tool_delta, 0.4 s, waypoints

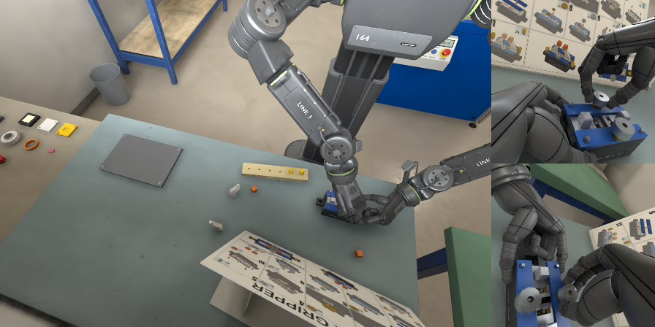R 250 616 256, -1 100 0, 50 0 -87, 15, tips 11 25 104, 20 52 105, 6 53 105, -8 36 47, -19 35 43. L 292 647 268, -81 53 26, 31 0 95, 35, tips 12 -7 104, 13 -72 105, 5 -37 52, -8 -36 47, -18 -36 43. Base. Camera 677, -1 84 54, 100 1 0

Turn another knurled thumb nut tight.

R500500499500500500506t500496500i501503500m500502500r500500500l500500500 L500500500500500500485t501486499i501515499m500500500r500500500l501501500 B500500500
